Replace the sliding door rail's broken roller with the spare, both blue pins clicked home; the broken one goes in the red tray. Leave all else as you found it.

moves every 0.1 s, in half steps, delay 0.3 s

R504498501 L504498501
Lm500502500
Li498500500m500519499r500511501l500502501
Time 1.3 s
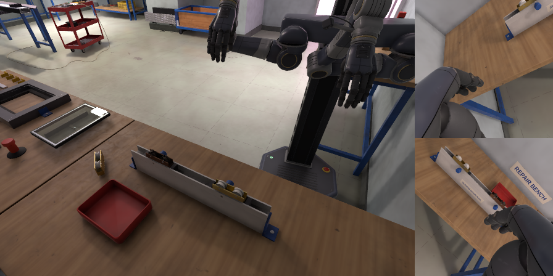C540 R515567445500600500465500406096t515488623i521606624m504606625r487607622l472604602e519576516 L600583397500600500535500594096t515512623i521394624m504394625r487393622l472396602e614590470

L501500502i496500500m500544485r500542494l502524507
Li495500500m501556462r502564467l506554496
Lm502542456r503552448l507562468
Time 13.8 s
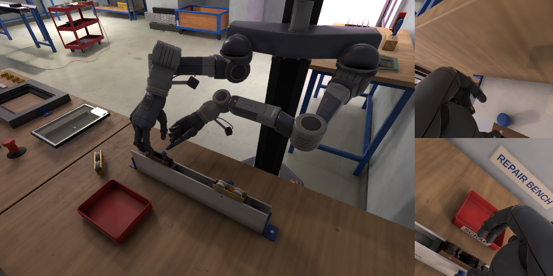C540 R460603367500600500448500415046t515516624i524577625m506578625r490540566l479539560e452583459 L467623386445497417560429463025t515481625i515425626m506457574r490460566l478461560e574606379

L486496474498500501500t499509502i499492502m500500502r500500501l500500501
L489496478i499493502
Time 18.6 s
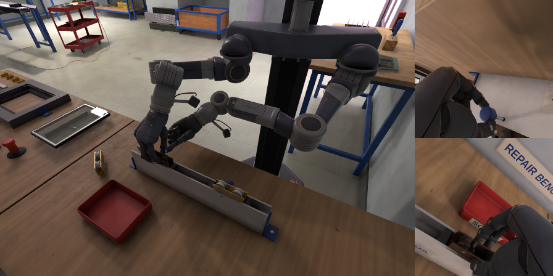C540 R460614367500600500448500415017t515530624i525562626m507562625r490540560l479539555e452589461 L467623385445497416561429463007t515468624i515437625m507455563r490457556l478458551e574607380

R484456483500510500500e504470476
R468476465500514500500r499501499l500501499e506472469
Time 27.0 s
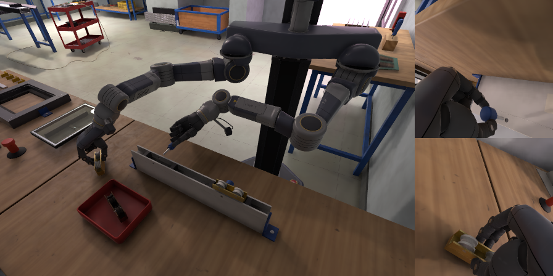C540 R401634382500600500407500464017t515531624i524563626m506563625r490540562l479540556e452594466 L468623386445496416561429463007t516468624i516437625m507455563r490457556l478458551e574606379

R579434482500474500500r500501497l500501498e500470506
R590444481500474500500e500476500
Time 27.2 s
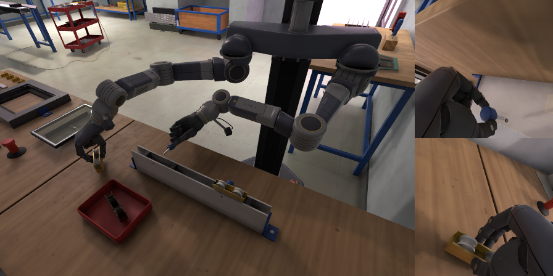C540 R402627382500600500408500460017t515531624i524562625m507563625r490540561l479540555e452592467 L468623386445496416561429463007t516468624i516437625m507455563r490457556l478458551e574606379

R595450478500474500500e501484498
R595454476501474498500r500501499l500501498e501484490
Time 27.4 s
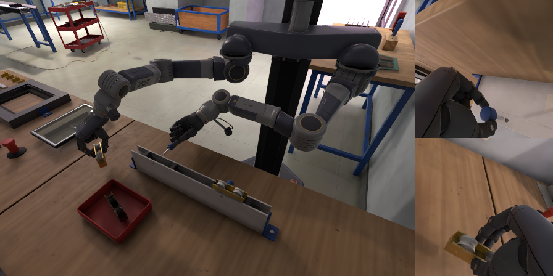C540 R410620380499600500413499451017t515531624i524562625m507563625r490540559l479540554e452588468 L468623386445496416561429463007t516468624i516437625m507455563r490457556l478458551e574606379

R597460476501474498500e501484482
R599464477500474500500e501486480
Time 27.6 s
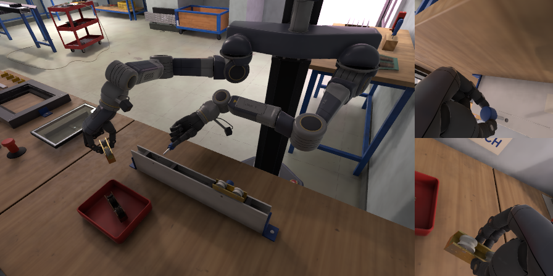C540 R420614377499600500418499443017t515530624i524562625m507563625r490541558l479541552e452586468 L468623386445496416561429463007t516468624i516437625m507455563r490457556l478458551e574606379

R602468475500474500500r499501499e502484478
R600474475500476500500e502484476
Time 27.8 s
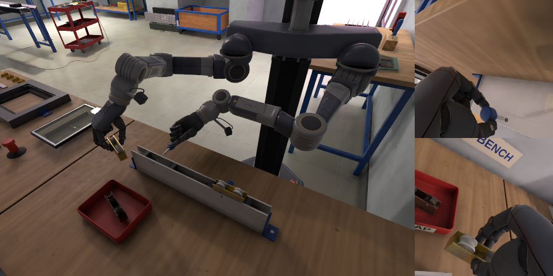C540 R430610375500600500424500435017t515530624i524562625m507563625r490541557l478541552e452584466 L468623386445496416561429463007t516468624i516437625m507455563r490457556l478458551e574606379

R591484479500476500500
R575498483501478498500 Lt500483494
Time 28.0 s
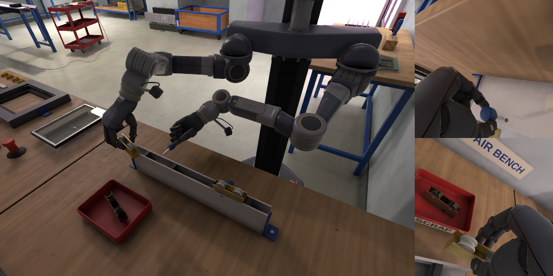C540 R441606372499600500431499427017t515530624i524562625m507563625r490542557l478542551e452582464 L468623386445496416561429463007t516468624i516437625m507455563r490457556l478458551e574606379

R546514491501484498500
R519526497500488500500
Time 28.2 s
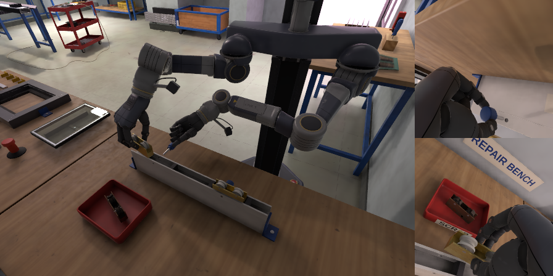C540 R452604369499600500438499421017t515530624i524562625m507563625r490542556l478542551e452581461 L468623386445496416561429463007t516468624i516437625m507455563r490457556l478458551e574606379

R504520501
R501504502498498499500
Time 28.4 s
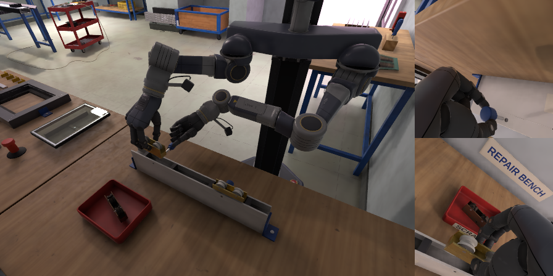C540 R459604367500600500444500417017t515530624i524562625m507563625r490542556l478542551e452582460 L468623386445496416561429463007t515468624i516437625m507455563r490457556l478458551e574606379

hold
hold
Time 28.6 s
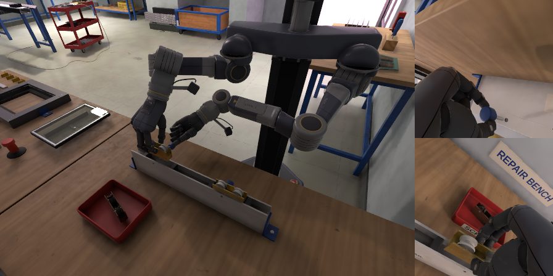C540 R460608367500600500448500415017t515530624i524562625m507563625r490542556l478542551e452584460 L468623386445496416561429463007t514468624i516437625m507455563r490457556l478458551e574606379

R502510501500502500500 L501498498
R502520501 L497498495
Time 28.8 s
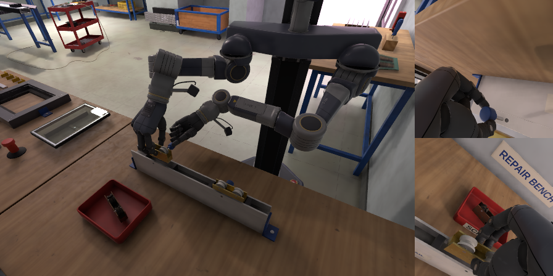C540 R460608367500600499448499415017t515530624i524562625m507563625r490542556l478542551e452585460 L468623386445496416561429463007t514468624i516437625m507455563r490457556l478458551e574606379

R502524501498502499500e499512504 L496498493502500499500
R502524501e500510506 L496498493
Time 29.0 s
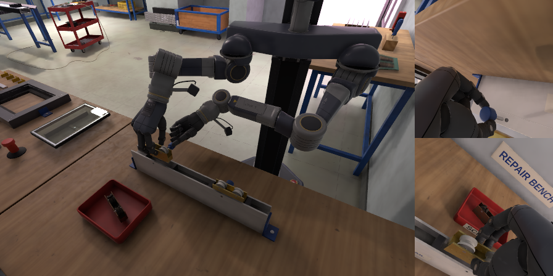C540 R460608367500600499448499415017t515530624i524562625m507563625r490542556l478542551e452585460 L468623386445496416561429463007t514468624i516437625m507455563r490457556l478458551e574606379

R504526501 L497498495
R504526501 L499500496
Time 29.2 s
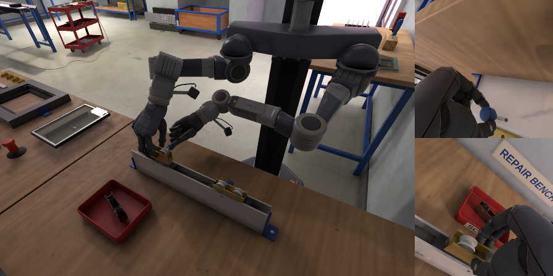C540 R460611367500600499447499415017t515530624i524562625m507563625r490542556l478542551e452587461 L467623385445497416560429463007t514468624i516437625m507455563r490457556l478458551e574605380

R502512501 L497494489t503483495
L495498486
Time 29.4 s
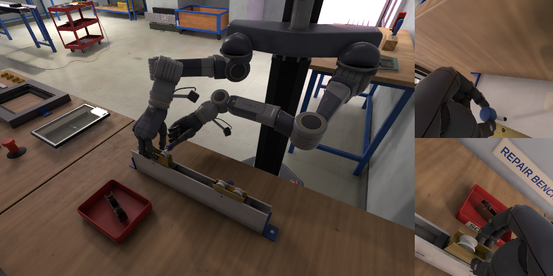C540 R460615367500600499447499415017t515530624i524562625m507563625r490542556l478542551e452589462 L466624385445498416560429463007t514468624i516437625m507455563r490457556l478458551e574606380

L498498491
L501498498
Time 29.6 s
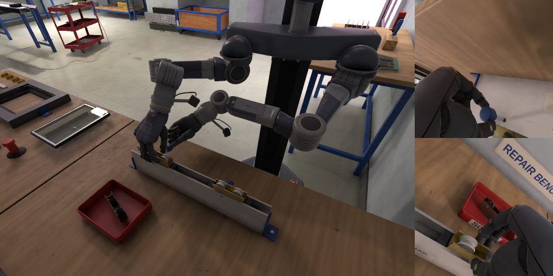C540 R460617367500600499447499415017t515530624i524562625m507563625r490542556l478542551e452590462 L466623384445498416560429463007t514468624i516437625m507455563r490457556l478458551e574606379

hold
hold
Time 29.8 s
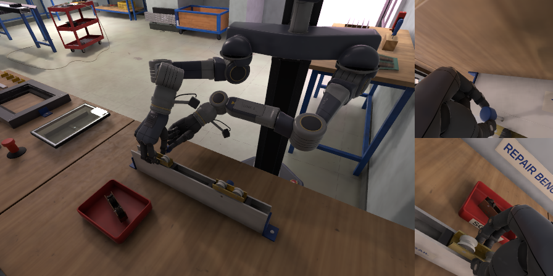C540 R460617367500600499447499415017t515530624i524562625m507563625r490542556l478542551e452590462 L465623382445498416560429463007t515468624i516437625m507455563r490457556l478458551e574606379

Rt502512497i499494499m499494498r500501500 L499498498
Rt501504499i500498499m500498499r500501500 L498498493
